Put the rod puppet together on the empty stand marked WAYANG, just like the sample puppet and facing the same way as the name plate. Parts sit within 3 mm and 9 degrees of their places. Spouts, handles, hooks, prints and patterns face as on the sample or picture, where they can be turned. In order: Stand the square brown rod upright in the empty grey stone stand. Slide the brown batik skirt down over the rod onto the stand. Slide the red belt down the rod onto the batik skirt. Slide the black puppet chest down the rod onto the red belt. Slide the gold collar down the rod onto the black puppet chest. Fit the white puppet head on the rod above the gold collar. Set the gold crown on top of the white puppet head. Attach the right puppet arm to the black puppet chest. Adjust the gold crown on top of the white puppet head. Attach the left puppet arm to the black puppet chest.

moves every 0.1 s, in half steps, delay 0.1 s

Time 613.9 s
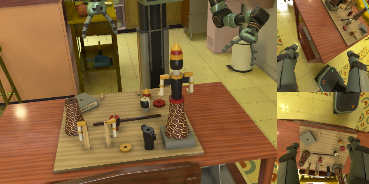C528 R449606608500600500595500532126t500425646i512574647m488574647e403535673 L613647613447568449415463538126t500575645i512426647m488426647e617627715

R500498504 L501498502
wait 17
Rt500501500i500499500m500499500
R505498501498500497500t500509500i500491500m500491500
R512498497497498490500t500512500i500488500m500488500
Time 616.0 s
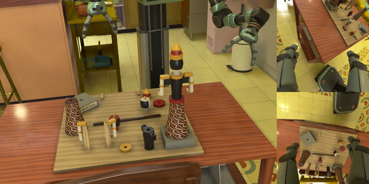C528 R449606608500600500595500532126t500426646i512573647m488573647e404534673 L613647613447568449415463538126t500575645i512426647m488426647e617627715

R521496492493496485500t500511500i500489500m500489500
R526496489491496482500t500508499i500490499m500490499
R525496492492498484500t500507500i500489500m500489500
R517496497495498489500t500506500i500489500m500489500
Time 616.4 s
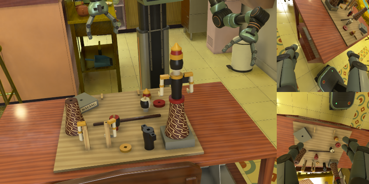C528 R454606605511599496594491534101t500439646i512558647m488558647e402538673 L613647613447568449415463538126t500575645i512426647m488426647e617627715

R507496500t500506500i500488500m500488500
R504496502498500497500t500507500i500489497m500489497
Rt500508499i500489492m500489492
Rt500508500i500488486m500488486
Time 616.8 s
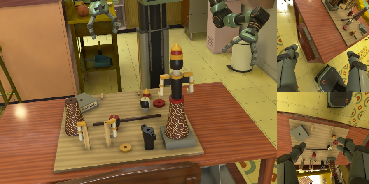C528 R455605604515599494593488535080t500447646i512544645m488544645e401541673 L613647613447568449415463538126t500575645i512426647m488426647e617627715

Rt500509497i500488486m500488486
R500500504t500509494i500489491m500489491
R504500502499500498500t500509490i500489496m500489496
R510502501499500494500t500511487i500490499m500490499
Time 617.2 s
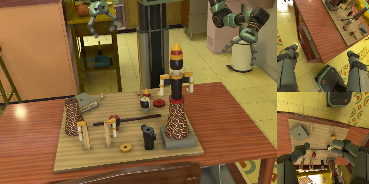C528 R455605604515599494593488535054t500458642i512529631m488529631e401542673 L613647613447568449415463538126t500575645i512426647m488426647e617627715

R518504499498500489500t500511490i500495500m500495500
R524506497496500486500t500509494i500495500m500495500
R530508496496500481500t500507497
R535510493495500477500t500505499
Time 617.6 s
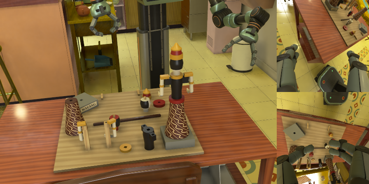C528 R459607603523597492592481535033t500471630i512521631m488521631e401543673 L613647613447568449415463538126t500575645i512426647m488426647e617627715

R540510489493500474500t500505500
R544508487492502472500t500504500
R550506486492504467500t500507498i500496498m500496498
R550504482491506466500t500501500i500499500m500499500e499526498
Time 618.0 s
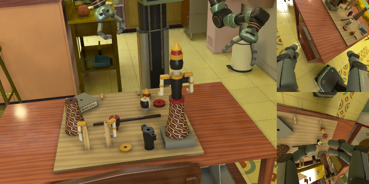C528 R468609600541591488587466535026t500476629i512520631m488520631e400550673 L613647613447568449415463538126t500575645i512426647m488426647e617627715

R553500479489506462500t500505498i500496498m500496498e499532498
R553498475488510461500t500500501i500502501m500502501e497540502
R551494472488514458500e497550507
R545490466487516456500e498554508
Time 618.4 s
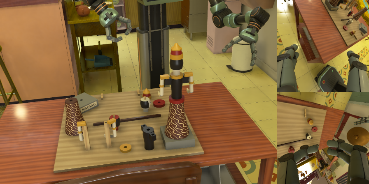C528 R480609594562576479577446534020t500480628i512518630m488518630e399556673 L613647613447568449415463538126t500575645i512426647m488426647e617627715

R538488463486520454500e500556507 Le500498500
R532486460486524454500
R521484457486528454500
R509488453486534454500
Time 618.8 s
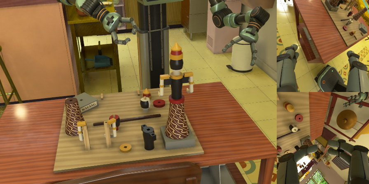C528 R487606585578550462562427529023t500479629i512519631m488519631e399568674 L613647613447568449415463538126t500575645i512426647m488426647e617627715

R492490449487540456500
R479494447490544457500
R464504449492548460500
R448516452496552463500
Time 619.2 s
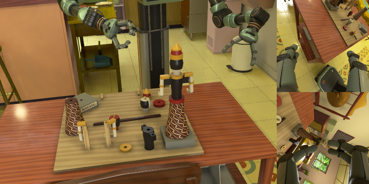C528 R485604573575523438544412520023t500479629i512519631m488519631e401580678 L613647613447568449415463538126t500575645i512426647m488426647e617627715

R432530457499558463500
R418544465502562468500
R406562475508564471500
R398580490513566476500
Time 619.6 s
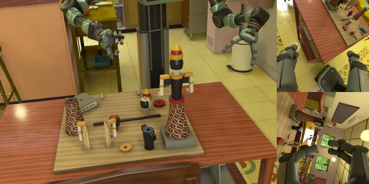C528 R470612563547508412526404506023t500479629i512519631m488519631e404594683 L613647613447568449415463538126t500575645i512426647m488426647e617627715

R395598508518568480500
R398608525522568482500
R403610538527568486500
R423602542530564491500
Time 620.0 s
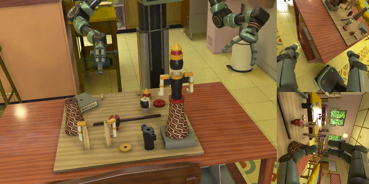C528 R451630564509514401512402487023t500479629i512519631m488519631e410606692 L613647613447568449415463538126t500575645i512426647m488426647e617627715

R448588541532558495500
R480572536535550495500
R510556529540538497500
R537546519545530494500
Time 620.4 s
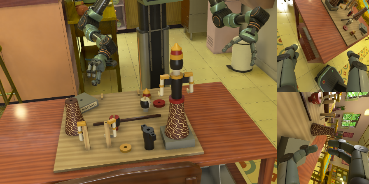C528 R438651573468539414495408460023t500479629i512519631m488519631e422620696 L613647613447568449415463538126t500575645i512426647m488426647e617627715

R548530499540520489500
R549514477535512488500
R549498465528508488500 L499498503
R554490462527504486500
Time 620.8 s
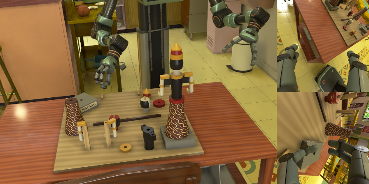C528 R448657571462563432482423438023t500479629i512519631m488519631e440629687 L613647613447568449415463538126t500575645i512426647m488426647e617627715

R563484464526498484500
R569478467526494484500
R577474472523490484500
R582466474523486484500
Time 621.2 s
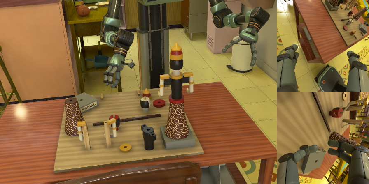C528 R461655564471578445476438425023t500479629i512519631m488519631e453629672 L613647613447568449415463538126t500575645i512426647m488426647e617627715

R585462479523484484500
R585456481521482485500
R585452486518480484500
R582448488517478485500
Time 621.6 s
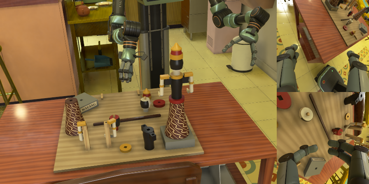C528 R479648560486588455480453414023t500479629i512519631m488519631e465624660 L613647613447568449415463538126t500575645i512426647m488426647e617627715

R580448493516474488500
R571462501516470492500
R557486510517466497500
R539510514517466501500 L499498503
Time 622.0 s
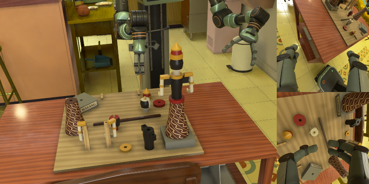C528 R495639559500594465494465407023t500479629i512519631m488519631e474617651 L613647613447568449415463538126t500575645i512426647m488426647e617627715

R522526517515468505500
R511530519512472504500
R506530517509474504500
R505526516508478505500
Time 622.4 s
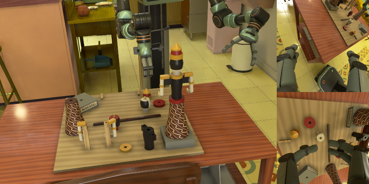C528 R500644562504596474514474404023t500479629i512519631m488519631e478615649 L613647613447568449415463538126t500575645i512426647m488426647e617627715

R504524514507482503500
R505520511507486503500
R502514511505488501500
R502508508503492501500
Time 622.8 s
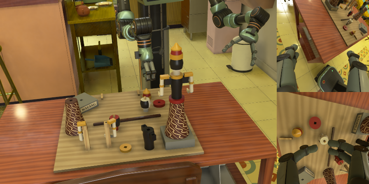C528 R501650564505598480528480406023t500479629i512519631m488519631e478616650 L613647613447568449415463538126t500575645i512426647m488426647e617627715

R500504507
R500500504500498500500
R499498503
hold
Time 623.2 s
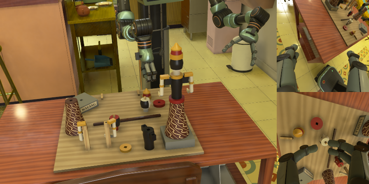C528 R501651565505598481531481407023t500479629i512519631m488519631e478616650 L613647613447568449415463538126t500575645i512426647m488426647e617627715

hold
hold
hold
R498496504
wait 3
L500514507501498502500
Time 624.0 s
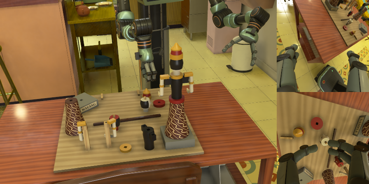C528 R501650565505598481531481407023t500479629i512519631m488519631e478616650 L613647613447568449415463538126t500575645i512426647m488426647e617627715

L499536514502494503500
L499564526505488504500
L500584535508486505500
L501598544508484505500
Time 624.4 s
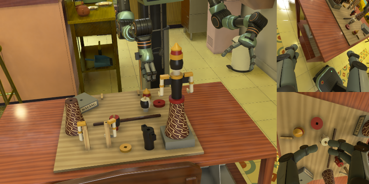C528 R501651565505598481531481407023t500479629i512519631m488519631e478616650 L613656616449568448414460532126t500575645i512426647m488426647e616629719

L501602548508482505500
L500600554509480504500
L499598559511482503500
L498598567511482503500
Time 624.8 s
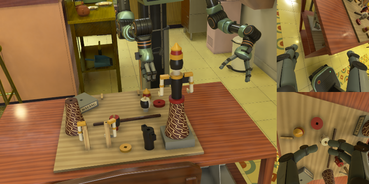C528 R501650565505598481531481407023t500479629i512519631m488519631e478616650 L614675624452569446413456521126t500575645i512426647m488426647e613633730

L500596570510482501500
L501592574510482501500
L499586575509484499500
L498582581511484498500
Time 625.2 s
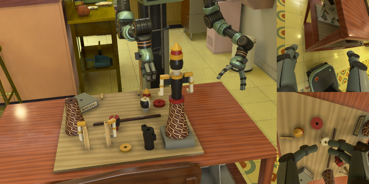C528 R501650565505598481531481407023t500479629i512519631m488519631e478616650 L614697640459573446412454504126t500575645i512426647m488426647e609635742

L497580584511484498500
L497576588511484498500
L498574590510486497500
L498568593511486495500
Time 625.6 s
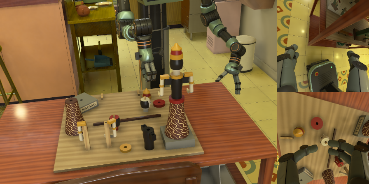C528 R501650565505598481531481407023t500479629i512519631m488519631e478616650 L614714658466578447411455491126t500575645i512426647m488426647e606635754

L497564595511486495500
L497560600511486495500
L496558601510488494500
L496552601510488494500
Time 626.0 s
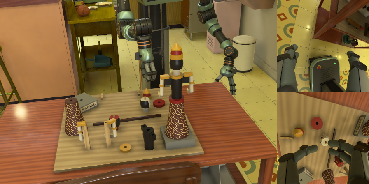C528 R501650565505598481531481407023t500479629i512519631m488519631e478616650 L614728677473583450411459479126t500575645i512426647m488426647e603634765

L496548605512488493500
L497544607512488493500
L496540610512488493500
L496536610512490493500
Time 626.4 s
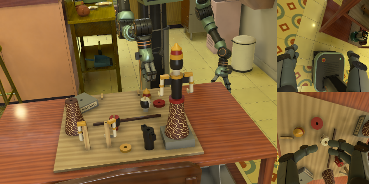C528 R501650565505598481531481407023t500479629i512519631m488519631e478616650 L614737696481587455412465470126t500575645i512426647m488426647e600631775

L497532614512490493500
L497528614511492491500
L497524614511492491500
L495518611511492491500
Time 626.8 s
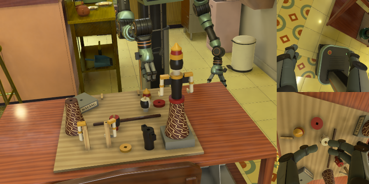C528 R501650565505598481531481407023t500479629i512519631m488519631e478616650 L613744722489592462412473460126t500575645i512426647m488426647e597627784

L496512601511492491500
L496508575508494493500
L498504550507496496500
L498502524
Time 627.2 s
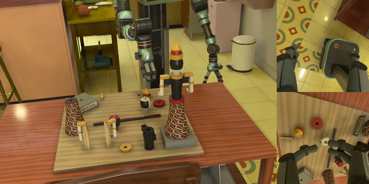C528 R501650565505598481531481407023t500479629i512519631m488519631e478616650 L613747740496594467413480455126t500575645i512426647m488426647e595622791

hold
hold
hold
B502497500
B507488500
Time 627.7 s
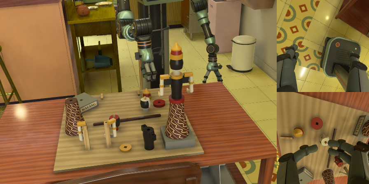C528 R501650565505598481531481407023t500479629i512519631m488519631e478616650 L613747742496595469413481454126t500575645i512426647m488426647e595621792

B514475500
B522463500
B528453500
B531447500
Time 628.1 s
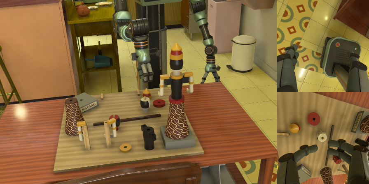C528 R495649559505598481531480407023t500479629i512519631m488519631e472616642 L607748736496595468413481454126t500575645i512426647m488426647e588621784

B532445500
B530449499
B527454499
B522464500
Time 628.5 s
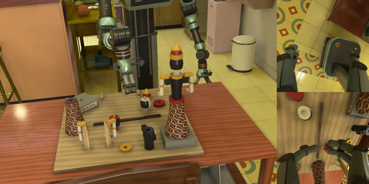C528 R477651538505598482531481407023t500479629i512519631m488519631e455616623 L589747715496595469413482454126t500575645i512426647m488426647e571622765

B515475500
B508488500
hold
hold
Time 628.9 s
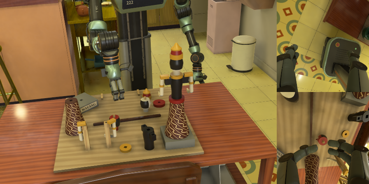C528 R468651528506598482531481407023t500479629i512519631m488519631e446616613 L580747705497595469413482454126t500575645i512426647m488426647e563621755

hold
hold
hold
hold
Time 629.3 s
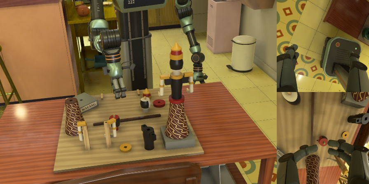C528 R470650530505598481531481407023t500479629i512519631m488519631e447616613 L582747706496595468413481454126t500575645i512426647m488426647e563621755

hold
hold
hold
hold
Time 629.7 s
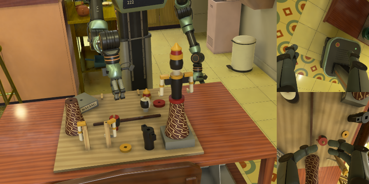C528 R469651529505598481531481407023t500479629i512519631m488519631e447616613 L581747705496595469413481454126t500575645i512426647m488426647e563621755

R504510507503502501500
R511524514505504501500
R523544526509506504500
R530560533514510503500
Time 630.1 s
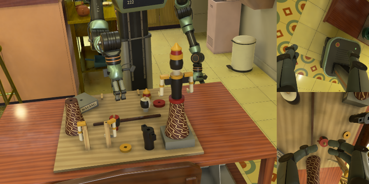C528 R470653530505598483530483406023t500479629i512519631m488519631e448616614 L581747706496595469413481454126t500575645i512426647m488426647e563621755

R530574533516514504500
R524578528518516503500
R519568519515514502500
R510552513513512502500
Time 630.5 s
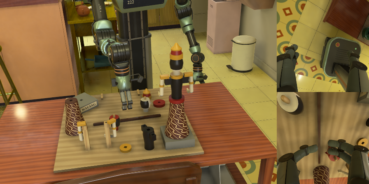C528 R476667536501600494522494403023t500479629i512519631m488519631e453617616 L581747706496595469413481454126t500575645i512426647m488426647e563621755

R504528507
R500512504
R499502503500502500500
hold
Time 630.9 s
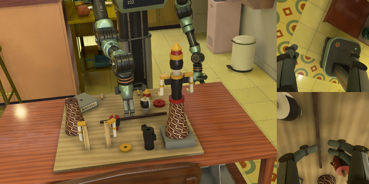C528 R478675538500600500516500401023t500479629i512519631m488519631e455616615 L581747706496595469413481454126t500575645i512426647m488426647e563621755

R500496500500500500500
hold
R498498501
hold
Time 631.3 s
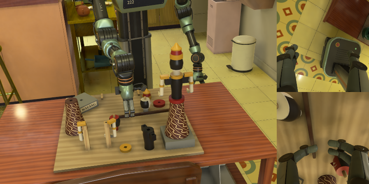C528 R478675538500600500516500401023t500479629i512519631m488519631e455615614 L581747706496595469413481454126t500575645i512426647m488426647e563621755

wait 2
R508492514
R517486527499502498500
R531490544
R536500551500500500500
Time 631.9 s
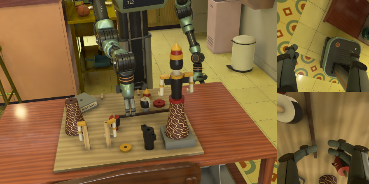C528 R479674540500600500516500401023t500479629i512519631m488519631e456617617 L581747706496595469413481454126t500575645i512426647m488426647e563621755

R529506541
R517506525
R505504509
hold
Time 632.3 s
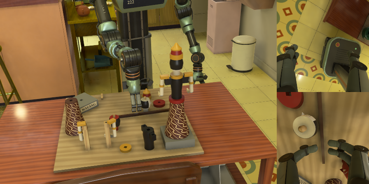C528 R485674548500600499516499401023t500479629i512519631m488519631e459622623 L581747706496595469413481454126t500575645i512426647m488426647e563621755

hold
hold
hold
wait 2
R498508501
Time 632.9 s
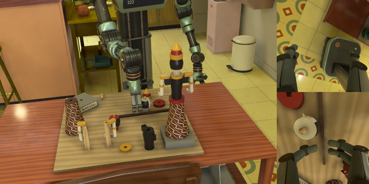C528 R485675548500600500516500401023t500479629i512519631m488519631e459622623 L581747706496595469413481454126t500575645i512426647m488426647e563622755

R498520501
R498530501
R500532500
R500528500
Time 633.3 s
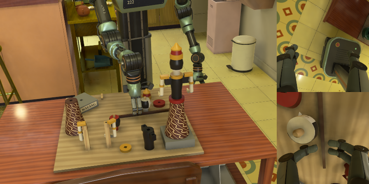C528 R485680548500600500516500401023t500479629i512519631m488519631e459622623 L581747706496595469413481454126t500575645i512426647m488426647e563621755

R498522501
R499512503
hold
hold
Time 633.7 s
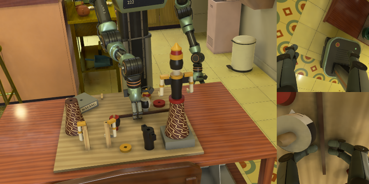C528 R486684548500600500516500401023t500479629i512519631m488519631e459622623 L581747706496595469413481454126t500575645i512426647m488426647e563621755

hold
R498498501t500505500i500495500m500495500
hold
Rt500505500i500495500m500495500
Rt500503500i500495500m500495500
